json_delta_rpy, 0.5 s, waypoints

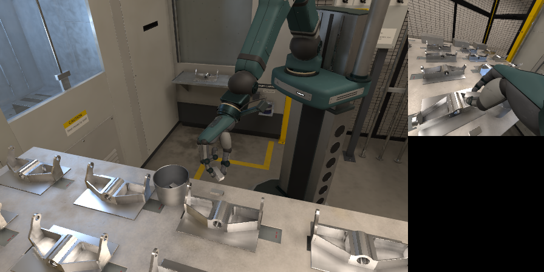R 644 338 1024, 13 47 -88, 99 -2 13, 5, tips 16 32 124, 16 60 125, 6 44 67. Camera 887 782 1453, -36 -76 -54, -89 45 -4

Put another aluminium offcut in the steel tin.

{"arm": {"position": {"x": 85.6, "y": -77.6, "z": -4.7}, "rotation": {"roll": -14.9, "pitch": -2.2, "yaw": 4.6}, "grip": 0.00, "thumb": {"thumb_x": 0.4, "thumb_y": 7.1, "thumb_z": -1.9}, "index": {"index_x": 1.0, "index_y": -7.3, "index_z": -1.6}, "middle": {"middle_x": 0.0, "middle_y": 0.0, "middle_z": -2.2}}}
